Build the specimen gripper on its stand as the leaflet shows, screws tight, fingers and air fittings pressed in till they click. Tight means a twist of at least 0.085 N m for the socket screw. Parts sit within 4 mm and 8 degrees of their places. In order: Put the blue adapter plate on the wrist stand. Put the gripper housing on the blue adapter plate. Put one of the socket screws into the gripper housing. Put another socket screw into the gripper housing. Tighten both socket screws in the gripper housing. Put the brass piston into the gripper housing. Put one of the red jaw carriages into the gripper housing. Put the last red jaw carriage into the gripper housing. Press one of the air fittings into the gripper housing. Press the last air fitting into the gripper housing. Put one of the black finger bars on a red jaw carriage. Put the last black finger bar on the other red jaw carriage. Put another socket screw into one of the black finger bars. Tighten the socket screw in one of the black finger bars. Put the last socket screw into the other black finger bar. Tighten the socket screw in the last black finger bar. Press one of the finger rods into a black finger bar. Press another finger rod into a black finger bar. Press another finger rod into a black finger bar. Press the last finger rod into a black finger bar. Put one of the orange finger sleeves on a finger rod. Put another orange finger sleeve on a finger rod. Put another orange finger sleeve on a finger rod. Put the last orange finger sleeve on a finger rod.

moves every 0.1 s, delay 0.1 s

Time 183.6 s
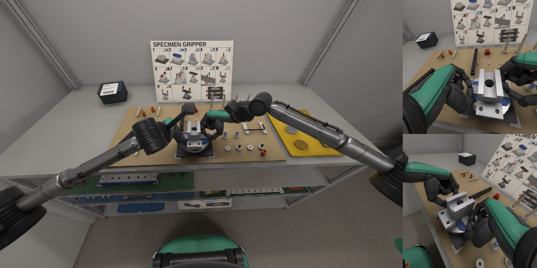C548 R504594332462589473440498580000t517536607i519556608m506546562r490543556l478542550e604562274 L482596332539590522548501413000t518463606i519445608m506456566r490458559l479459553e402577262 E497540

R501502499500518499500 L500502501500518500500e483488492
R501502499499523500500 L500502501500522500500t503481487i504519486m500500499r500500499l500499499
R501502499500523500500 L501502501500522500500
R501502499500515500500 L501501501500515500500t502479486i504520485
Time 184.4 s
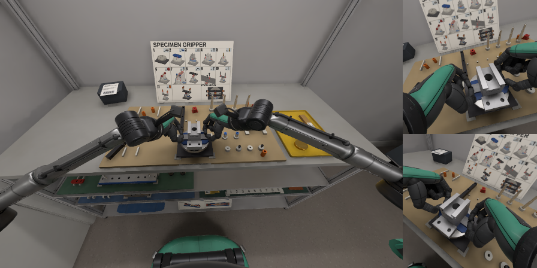C548 R504594332456589487470498595000t516537606i519556609m506546562r490543556l478542550e607563271 L482596332544590507516500401000t520464607i519445608m506455564r490458557l479459552e394571259 E497540

hold
Lt502476482i506522483m500500499r499499499
hold
R500502500500502500500 L502502499500502500500
R501502500500509500500 L502502500500509500500
R501503499499518499500 L502503500500518501500
R501503498499523499500 L503503500499523501500
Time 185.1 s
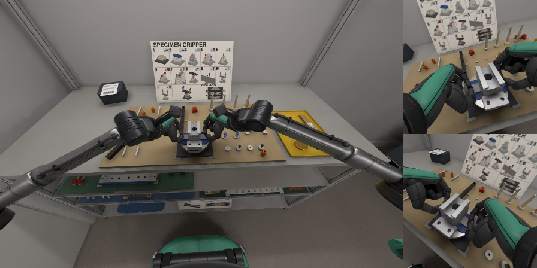C548 R504594332455589490475498597000t516537606i519556609m506546562r490543556l478542550e607564271 L482596332544589505511500401000t520464607i519445608m507455563r489457556l478458551e393570258 E497540

R500502499500523500500t506524484i505477481 L503503500499523500500
R500502499500515500500 L503502499500516500500
R500502500500506500500
hold
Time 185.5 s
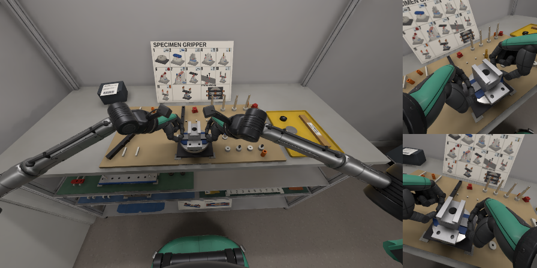C548 R505594332454589503503499600000t515537606i519556609m506546562r490543556l478542550e604568271 L482596332544590492482500402000t521464607i519445608m507455563r489457556l478458551e391566258 E497540

hold
hold
R500502499500510500500 L504502498500510500500
R500502499500519500500 L504502499500520500500
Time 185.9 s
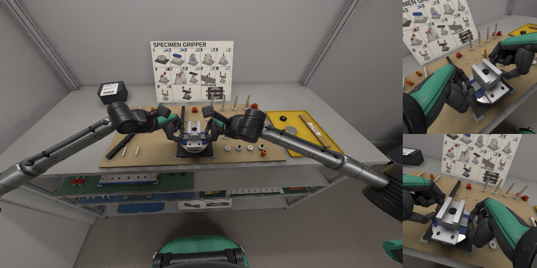C548 R505594332454589504506499600000t515537606i519556609m506546562r490543556l478542550e603568271 L482596332543590492480501402000t521463607i519445608m507455563r489457556l478458551e391566258 E497540

R499502498500523500500e481512509 L504502499499524500500t499476481
R499502498500522500500 L504502499500522500500
R499502499499514500500t508523485i506477480 L504502498500514500500
L504502497500506500500
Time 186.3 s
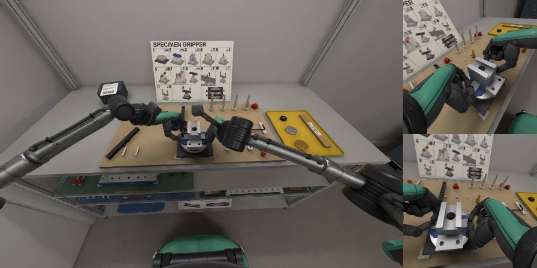C548 R505594332457589518536498593000t515538606i519556609m506546562r490543556l478542550e597573274 L482596332539590479451501413000t521463607i519445608m507455563r489457556l478458551e392564261 E497540

hold
hold
hold
R498501499t504512493i503487491 L503501496t500487492i503513493
R498501498t499500500i500499500 L502501496t501500500i500501500
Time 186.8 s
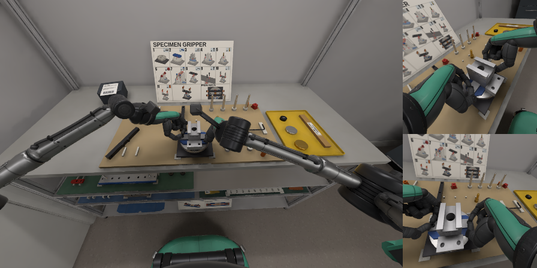C548 R505594332458589518538499593000t515538606i518556609m506546562r490543556l478542550e595573274 L482596332538590478449501414000t520463607i519445608m507455563r489457556l478458551e392564262 E497540

Rt500499500i500501500 L502501495t500501500i500499500
Rt500498500i500502500 Lt501502500i500498500
Rt501497500i500502500 L501501497t500503500i500498500
R499500499t500496500i499503500 Lt500504500i500498500
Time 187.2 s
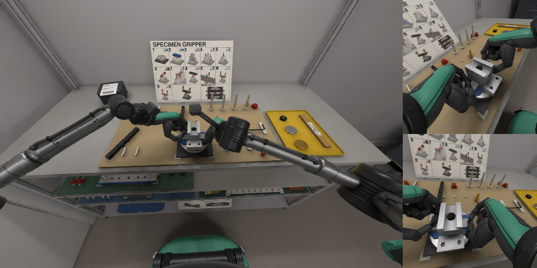C548 R504594332458589518538499592000t515536606i518558609m506546562r490543556l478542550e595574275 L482596331538590478449501414000t520464607i518442608m507455563r489457556l478458551e392564262 E497540

Ri499504500 Lt500504500i500497500
Rt500499500 Li499497499
R500500500500497500500 L500500500500497500500
R500500501500482500500 L500500499500482500500t499500500m500501504r500502503l500501501
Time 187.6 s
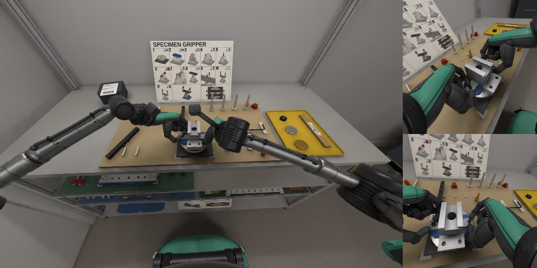C548 R504595331458589518537499593005t515533605i518561608m506546562r490543556l478542550e595574275 L482596331538590478449500414006t520468607i518439608m507455563r489457556l478458551e392565262 E497540

R501501502500465500500 L499501497499465500500t498499500m500501506r500501503l501502505
R502501503500456500500 L500500497500456500500i500501501m500500506r500502507l500501504
R502501503499454501500 L501499498500454500500i500500501m500501508r500501508l501501507
R501500504499455501500e512476504 L501499499501455500500t499497499i500502499m500501505r500501505l501501504e521520508
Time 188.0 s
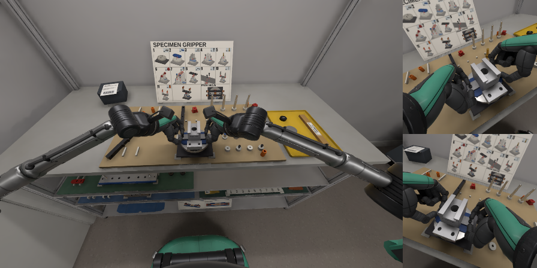C548 R504595331456589495487499599004t516534605i518561608m506546562r490543556l478542550e604567272 L482596331544590498498499400005t518467607i518438608m507456569r490459562l478460555e391566258 E497540

R500500504500457502500t499499501e501481511 L501500499501457500500t499500500i500501500
R500500503500470502500i499501502e497490510 L501499499501469500500m500500501r500500501l500500501
R500499501500487502500 L501499499500486500500
R500500500
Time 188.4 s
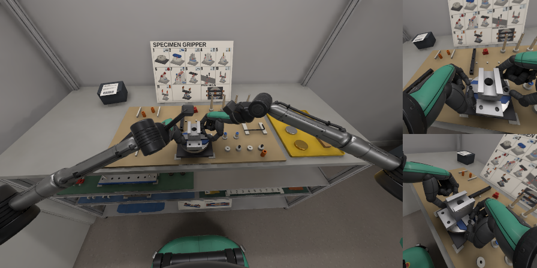C548 R504594331463589473440499580005t515533606i518561609m506546562r490543556l478542550e605560274 L482596331540589522547500412004t517467606i518439608m507457573r490460566l479461559e400575262 E497540

hold
Rt502500501i500498500m500498506r500498504l501498504 L500500500t500499500i500502500
R499501501t503504500i501494499m500498512r500498511l501497509 L500500501t500495500i501506500
R499501502501500499500i501493499 L499500502
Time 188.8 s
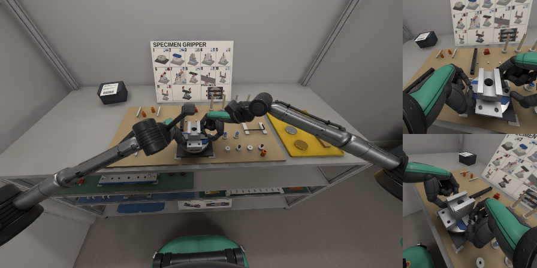C548 R504594332462589473439499580004t516533606i518560609m506544566r490541558l478540553e605560275 L482596331539590521548500412003t517467607i518440608m507457574r490460566l478461560e401575263 E497540

Ri501494499 L499500502i501506500
R499500500500500500500t500499500i500498499 Lt500501499i500502499
Rt501509494i502490493m500500498r500500498l500500499 Lt501499497i501504497m500500499r500500499l501500499
Rt503518488i504483487m500500497r500500497l501500497 Lt501497498i501505497r500500498
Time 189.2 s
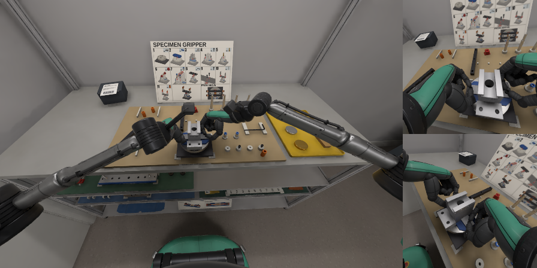C548 R504594332463589473439499580000t517535606i519555608m506543574r490541566l479539559e605560275 L482596332539589522548500412000t517464606i519445609m507457574r490460566l478461560e401575263 E497540

Rt503523485i505479484m500500497 Lm500500498r500500497l500500498
Rt503519488i504483487m500500497r500500497l501501497 Lt500496499
Rt502514492i503486491m500500497r500500497 Lt500495498i500505497m500500498
R500500500t501510494i502490493m500500497l500500498 Lt501494498i501506497r500500499l501499499
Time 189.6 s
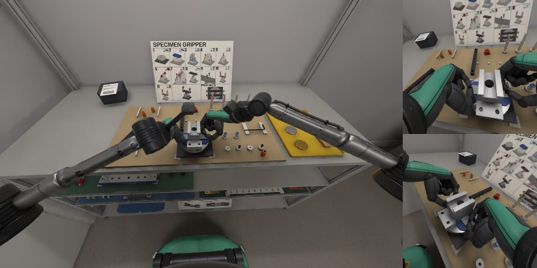C548 R504594332463589473439499580000t517536606i519555608m506543570r490540562l479539556e605560275 L482596332539590521548500412000t518464606i519445608m507457572r490460564l478461557e401575263 E497540

Rm500500497r500500497l500500498 Lt501494497i502507496m500499498r500499499
R500501500m500500497l500500498 L500501500
L501502500t501493496i501508495r500500499l500500499
Rm500500497r500501497l500501498
Ri502490494 Lt501491496i501509495m500500499r500500498
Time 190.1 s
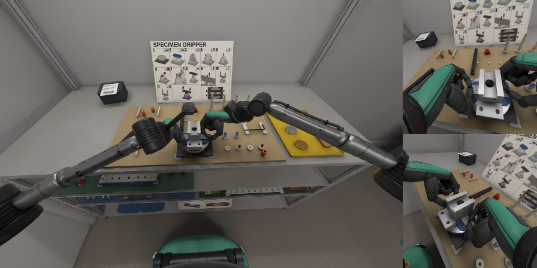C548 R504595332463589473439498580000t517535606i519555608m507544566r490540559l479540553e605560275 L482596332539589522548500412000t518464606i520445608m507456570r490459563l479460556e401575263 E497540

Rt501512493i502489493m500501498
Rt502515491i503486491r500501499l500501499 Lt501490495i501511494l500500499
Rt502517490i503484489m500501499
Rt502519488i503482487r500502499 Lt501489495i499512493m500500499
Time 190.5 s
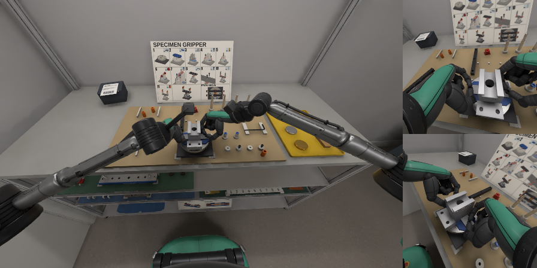C548 R504595332463589473440499580000t518535606i520555608m507544563r490541557l478541551e605560275 L482596332539589522548500412000t518464606i523445608m507456569r490459561l478460555e401575263 E497540

Rt503521486i504480485 Lt502489495i496510493
Rt504523484i505479483 Lt504489495i498512491r500499499
Lt502488493i502514490m500500499l501499499
hold
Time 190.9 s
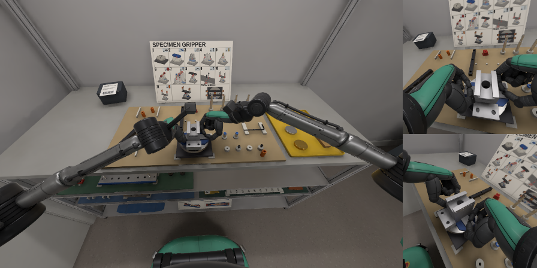C548 R504595332463589473439498579000t517536606i519555608m507545563r490543556l478541551e604560275 L483596332540589522548500412000t517463606i519446609m507456568r490459561l478460555e401575263 E497540

Lt502486492i503514490r500500499
L495503498t501485491i502515489m500500499
hold
Lt502484490i503516488l500500499
hold
Lt502483489i503517487m500500499r500499499
hold
Lt503482489i504518487
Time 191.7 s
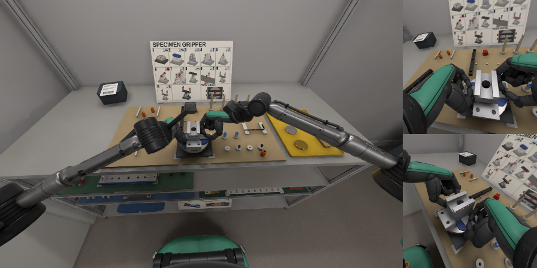C548 R504594332463589473439498579000t518536606i519555608m507545563r490543556l478541551e604560275 L483596332540589522548500412000t517462606i519447609m507456566r490458559l479459553e401575263 E497540

R500501500500507500500 L494503498500506501500t503481488i504519486r500500499
R501501499500517499500 L494503499500515501500
R501501499500516499500 L494503499499514501500t503480487i504520485m500500499l500500499
L494503499499506500500
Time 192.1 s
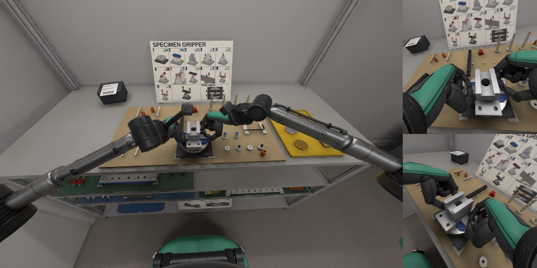C548 R504595332459589479451499587000t517536606i519556608m507545563r490543556l478541551e606560274 L483596332542589516535501406000t517462606i519447609m507456565r490458558l479459553e399574262 E497540

L494503498500501500500t503479486i505521483
hold
R500501500 Lt504479485i505521482m500499499r500499499l500499499
hold
Lt504478484i505522481
hold
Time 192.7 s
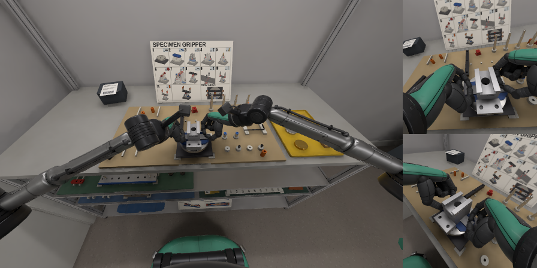C548 R504595332459589480454499589000t517536606i519555608m507545563r490543556l478541551e606560273 L483596332542589515532501405000t517462606i519447609m507455564r490457557l478458551e397573261 E497540

R500501500500501500500 Lt504477483i506523480m500500499r499500499
R501501500500507500500 L494504499499506501500
R501501499500516500500 L494504500499516501500
R500501499500515499500 L492503501500514500500t504477484i505519484
R500501499500508499500 L492503500500506500500
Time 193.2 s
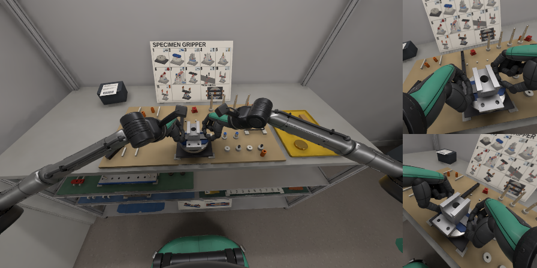C548 R504595332456589486467498594000t517536606i519556608m507545563r490543556l478541551e606560273 L484596332544589508518500402000t518459605i520451607m507455563r489457556l478458551e395571260 E497540

hold
R500501500 L493503501t503479485i504519485
Li504518485
Lt503480486i504517486
R500501500500500500500 Lm500500501
hold
Li504518485
R500501499500507499500 L493504501499506501500t503479485i504519484
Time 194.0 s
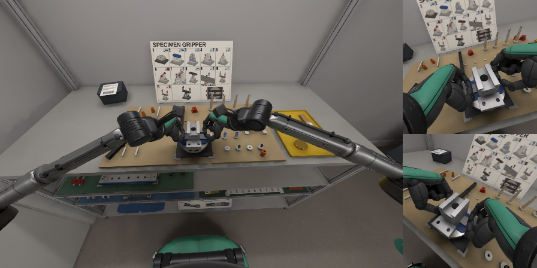C548 R504595332456589488470498595000t517536606i519556608m507545563r490543556l478541551e606561272 L484596332544589507515501401000t518459606i520450607m507455564r489457556l478458551e394570260 E497540

R500501499500516499500 L493504501499516501500e489487496
R500501499500515500500 L493504502500514500500e489488496
R499501499500508500500 L493504502500506500500
R499501500 Li504518484
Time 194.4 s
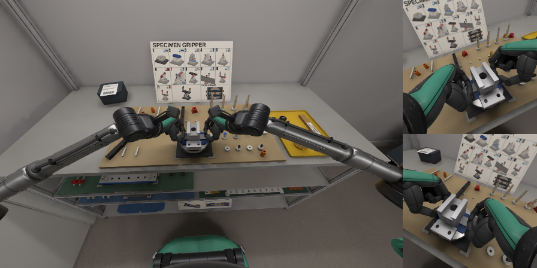C548 R504595332454589495485498599000t517536606i519555608m507545563r490543556l478541551e606563272 L484596332545589500499501400000t518459606i520450607m507455564r489457556l478458551e391567259 E497540

Li504518485
hold
Li504519484
hold
Lt503480486i504518485
hold
R499501500499507500500 L493504502500506501500
R500501499499516500500 L494504502500516501500
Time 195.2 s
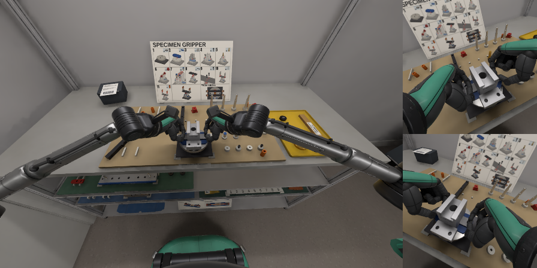C548 R504595332455589496487498599000t517537606i519556609m507545563r490543556l478541551e605563272 L484596331545589499498501400000t518458606i520450607m507455564r489457556l478458551e391567259 E497540

R499501499500515500500 L493504503500514501500
L493504503499506500500
hold
hold
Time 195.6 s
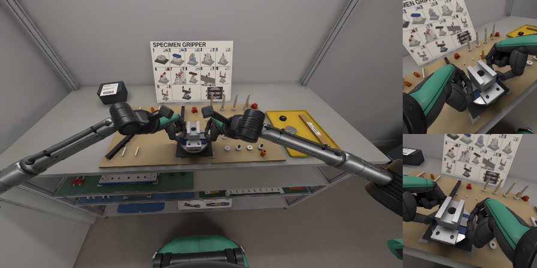C548 R504595332454589503504498600000t516537606i519556609m507545563r490543556l478541551e603566273 L484596331544589492481501402000t518458606i520450608m507455564r489457556l478458551e390565260 E497540

hold
R499501500500510499500 L494504503500509501500
R499501499500518500500e488508506 L494504503500517501500
R499501499500514500500 L494504503500513500500
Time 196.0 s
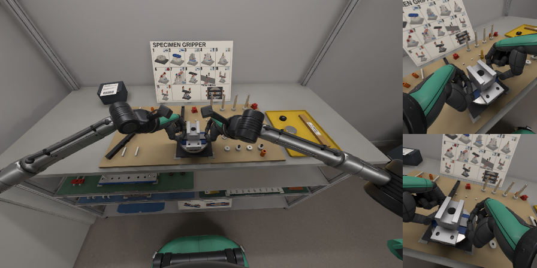C548 R504595332455589506509498600000t516537606i519556609m507545563r490543556l478541551e602567273 L484596331543590489475500403000t518458606i520450608m507455564r489457556l478458551e390564260 E497540

Rt506521485i505478482
hold
hold
hold
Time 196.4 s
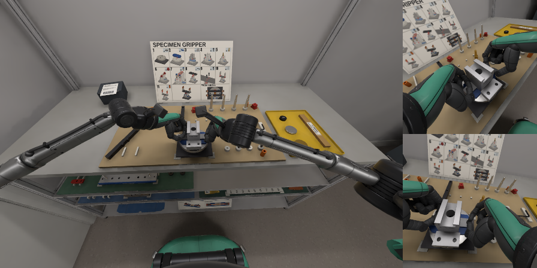C548 R504595332456589512522498598000t517537606i519555609m507545563r490543556l478541551e600568274 L484595331542589484464501407000t518458606i520450608m507455564r489457556l478458551e390563261 E497540

R498501500499510500500 L494504504500509500500
R498501499499518500500 L494504504500518500500
R497501499500513500500 L494503504500513500500
R497501500500505500500 L495504504500505501500t503482487i504516486
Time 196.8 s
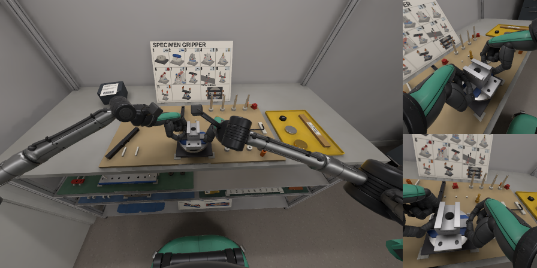C548 R505595332458589518537499593000t517537606i519554608m507545563r490543556l478541551e597570276 L483595331540589478451501413000t518458606i519450608m507455564r489457556l478458551e391563262 E497540

Lt502484489i504515488r500500501l501500501
Lm500501501
Ll501501501
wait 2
R497500499t503512494i502489493 L494503503t502485490i503513489m500500501r500501501l500500501
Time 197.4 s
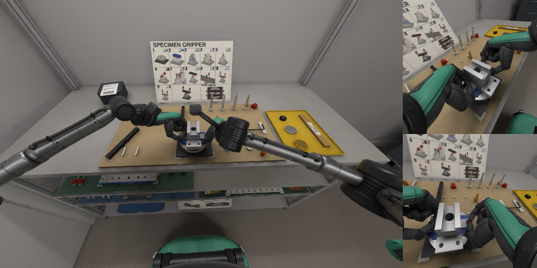C548 R505595333458589519539499592000t517537606i519554608m507545563r490543556l478541551e595571276 L483595331541589478450501413000t518458606i519450608m507456565r490457557l479459552e391563263 E497540

R496500499t500501500i500499500 L494502502t500494495i501504495m500500502r501502503l500500503
R496500499t500499500i500501500 Lt499505499i499493499m499500507r501503505l500501503
Rt500498500i500501500 Lt499509501i499489500m499500505r500501506l501502506
Rt500496500i500502500 Li499489500
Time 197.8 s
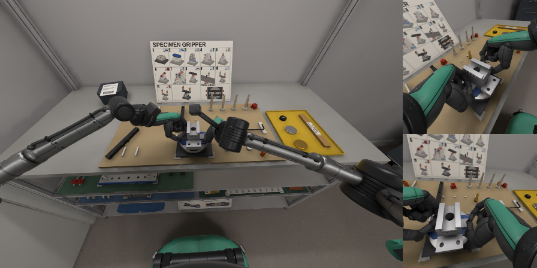C548 R505595332458589519539499592000t517537606i519556608m507545563r490543556l478541551e595571276 L483595330540589478450501413000t517461605i519447607m506456569r490460562l478460555e391563262 E497540

Rt500496500i500502499 Li499489500m500500502r500499503
Ri499502499 Li498490501m500500502r500500502l500500501
Li498490502m500500502
Li498490502m500500502
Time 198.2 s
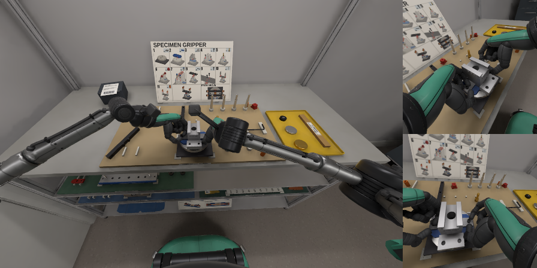C548 R504594332458589519538499592005t517533606i518560608m507545563r490543556l478541551e595572277 L483596330540589478450501414003t517467607i519443606m506456572r490460566l479461559e391563262 E497540

Li498489502m500500502
R500501503
R500502504 L496501508i498488503
R500502504
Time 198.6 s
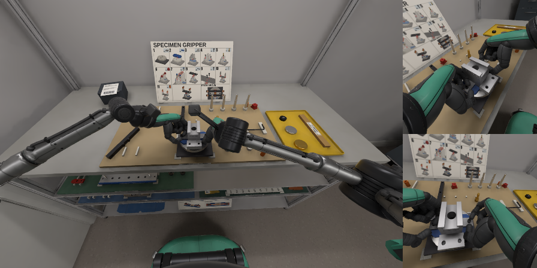C548 R504595332458589519538499592005t517532606i518560608m507545563r490543556l478541551e595572277 L483596330540589478449501414003t517467607i519442606m506456574r490460566l479461560e391563262 E497540

Ri500501500m500500502r500499501l500499501 Li498488504
Rm500499506r500500503 Li498487504
Rm500498507r500499504l501498505
Rt501501500m500499507r500497504l501499504 L497500508i498486504
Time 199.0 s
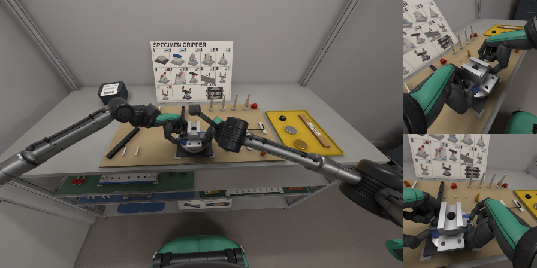C548 R504595333458589519538499592005t517532606i518561608m507544567r490543558l478540552e595572277 L483596330540589477449501414003t517467607i519442606m506456574r490460566l479461560e391563262 E497540

Rm500500505r500498505 L498499504501496501500
Rm500501504r500500504l500500504 L499498501501491501500i497485505
Rt500500501r500500504 L501496499500493501500i499492503
Rl501499502 L501495498499497501500i500501500
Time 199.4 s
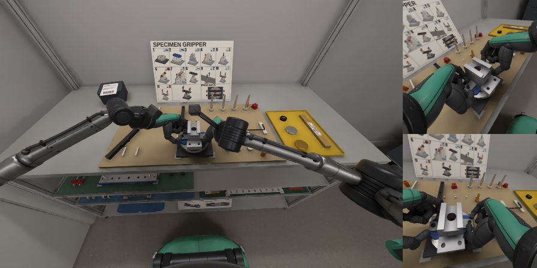C548 R504595332458589519538499592004t518533606i518561608m507544573r490541564l478539557e595571276 L483595329541589482457501410010t517467607i516429610m506456574r490460566l479461560e390563260 E497540

Rl501500501 L500495499500494501500i501505499
L499497500500487500500i501507499
Rl500500501 L498499501500478500500i501508498
L499500501500471500500t500499499i501506498
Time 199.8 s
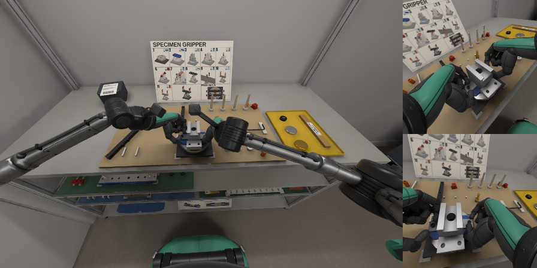C548 R504595332458589519538499592004t518534606i518561608m507544574r490540565l479539559e595571276 L483594330543589487471500404008t517467607i517434610m506456574r490460566l479461560e389562259 E497540

L500500500500468500500
Rt499499501 L500499500500468500500
L500500501500468500500e517514511
Rt499498501 L501501500500469501500
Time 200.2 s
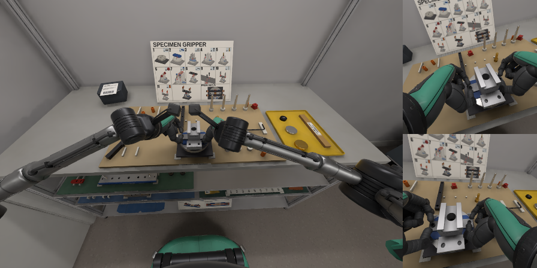C548 R504595332458589519538499592004t518534606i518561608m507544574r490540565l479539560e595571276 L482594331544589508517500402004t517466606i518438608m506456574r490460566l479461560e392567259 E497540

L501500500500476501500t500501501
L501501500500483501500
Rt498498501 L500501500500491501500
hold
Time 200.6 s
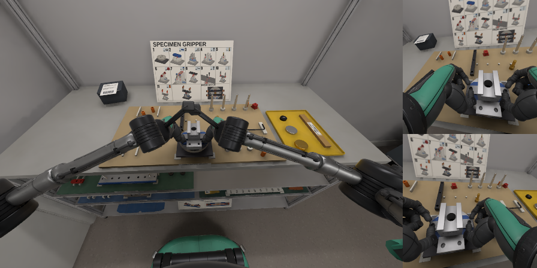C548 R504595332458589519538499592004t518533606i518561608m507544574r490540565l479539560e595571276 L482594331539590522548501412005t517467607i518438608m506456574r490460566l479461560e400572264 E497540

L500500500500500500500
hold
R500501500500497500500
R500501500499480500500
R500501500499463500500t499498501e531476488
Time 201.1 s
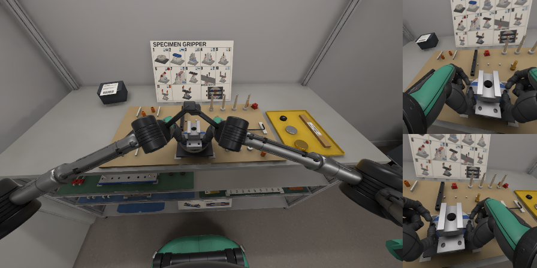C548 R504595332458589518537499593004t517533606i518561608m507544574r490540565l479539560e596571276 L482594331539590522548501412005t517467607i518438608m506456574r490460566l479461560e401573264 E497540

R501501501499455500500
R502501502499453501500
R501500503500454501500e510479503
R500500504501458501500
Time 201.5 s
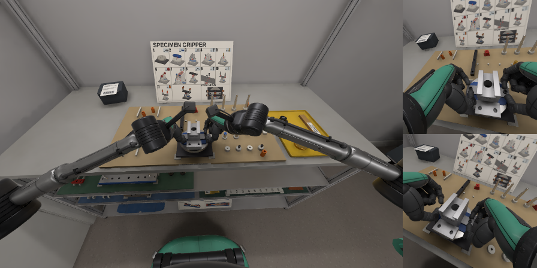C548 R504595332457589489477501597004t518533606i518561607m507544574r490540565l479539560e606562273 L482594331539590522548501412005t517467607i518438608m506456574r490460566l479461560e400573265 E497540

R500500503501472502500t499498501
R500500501500488502500
R500500500
hold
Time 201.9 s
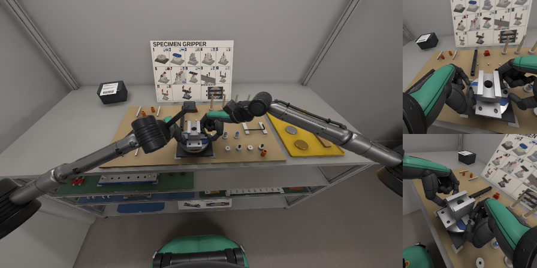C548 R504594332463589473440499580005t518532606i518561608m507544574r490540565l479539560e606558275 L482594331539590522548501412005t517467607i518438608m506456574r490460566l479461560e401573264 E497540

R500500500t499499501
L500501500499501502500
L500501500497501505500
Rt499500500 L501501500496502506500
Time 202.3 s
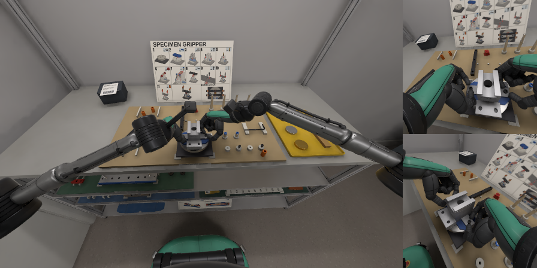C548 R504594332463589473439499580005t517532607i518561608m507544574r490540565l479539560e606558276 L482594331537591521548501412005t517467607i518438608m506456574r490460566l479461560e401573265 E497540

L501501500497502506500
L500502501497502506500
Rt500501499 L500502500497502506500
L501501500497502506500
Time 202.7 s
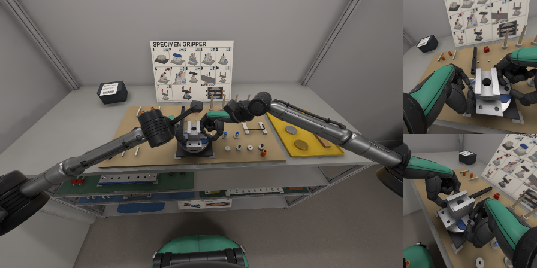C548 R504594332463589473439499580005t517532606i518561608m507544574r490540565l479539560e605558276 L482595331529595515545500411005t517467607i518438608m506456574r490460566l479461560e403572268 E497540

L501502501497502506500
L501502501496502506500
L500501500497501506500
Rt501500501 L500500500498501504500
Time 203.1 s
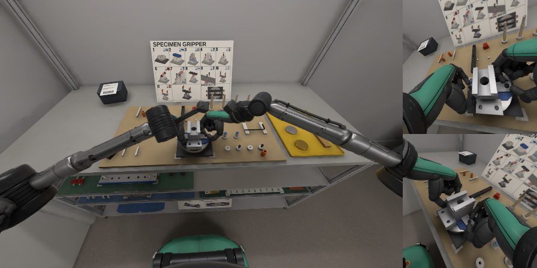C548 R504594332463589473439499580004t517533606i518561608m507544574r490540565l479539560e605558275 L482596331521597509542500409005t517467607i518438608m506456574r490460566l479461560e406571271 E497540

hold
L500500500
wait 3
L499500501t500496500i500505500
Rt499500500 Lt500495500
